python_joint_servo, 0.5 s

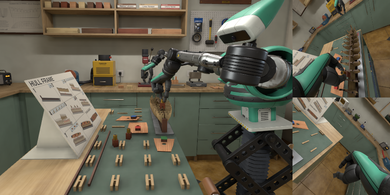R joints 85 77 -61 87 91 -70 -8, 546 -439 173, 0 0 -100, 96 29 0, 4, tips 15 33 124, 16 61 125, 6 44 74, -10 40 66, -21 39 60. L joints 107 54 -90 123 87 -59 19, 437 55 150, 1 1 -100, -61 79 0, 3, tips 15 -33 124, 16 -58 125, 7 -45 63, -10 -42 56, -22 -42 51. Torso joints 245. Base. Camera 442 970 335, 8 -98 -19, -100 -8 1
right.servo_j([1.477, 1.352, -1.068, 1.522, 1.596, -1.222, -0.148])
right.gripper.move(0.004)
right.move_thumb(0.015, 0.033, 0.124)
right.move_index(0.016, 0.061, 0.125)
right.move_middle(0.006, 0.044, 0.074)
right.move_ring(-0.010, 0.040, 0.066)
right.move_little(-0.021, 0.039, 0.060)
left.servo_j([1.872, 0.944, -1.566, 2.141, 1.525, -1.024, 0.336])
left.gripper.move(0.003)
left.move_thumb(0.015, -0.033, 0.124)
left.move_index(0.016, -0.058, 0.125)
left.move_middle(0.007, -0.045, 0.063)
left.move_ring(-0.010, -0.042, 0.056)
left.move_little(-0.022, -0.042, 0.051)
torso.move(0.245)
base.move(0.000, 0.000, 0.000)

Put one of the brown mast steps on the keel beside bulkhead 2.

right.move_ring(-0.010, 0.040, 0.065)
left.servo_j([1.838, 0.945, -1.596, 2.169, 1.429, -0.994, 0.401])
left.gripper.move(0.000)
left.move_thumb(0.017, -0.045, 0.120)
left.move_index(0.018, -0.047, 0.122)
left.move_ring(-0.010, -0.043, 0.056)
left.move_little(-0.021, -0.041, 0.051)
